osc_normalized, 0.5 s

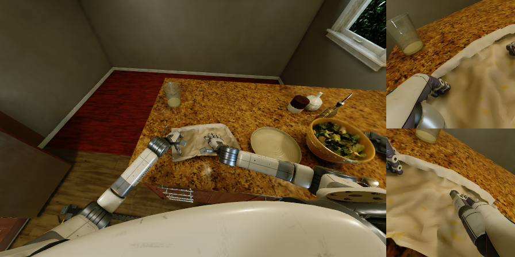R 445 -164 930, 8 17 -98, 98 -20 4, 29, tips 56 104 74, 26 143 97, 4 153 102, -18 145 97, -40 123 85. L 511 0 935, 0 -29 -96, -98 19 -5, 96, tips 16 11 123, 21 -104 125, 4 -104 125, -12 -105 122, -28 -102 103. Base. Head -9 53. Camera 122 -12 1598, 59 -10 -80, -16 -99 0

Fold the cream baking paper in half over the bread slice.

[0.120, -0.018, -0.011, 0.000, 0.000, 0.000, 0.39, 0.000, 0.000, 0.000, 0.000, 0.000, 0.000, 0.000, 0.000, 0.000, 0.000, 0.000, 0.000, 0.000, 0.000, 0.000, 0.000, 0.000, 0.000, 0.000, 0.000, 0.000, -0.98, -0.003, -0.029, 0.005, 0.000, 0.000, 0.000, 0.000, 0.000, 0.000, -0.004, 0.010, 0.001, 0.000, 0.000, 0.000, 0.000, 0.000, 0.000, 0.000, 0.000]
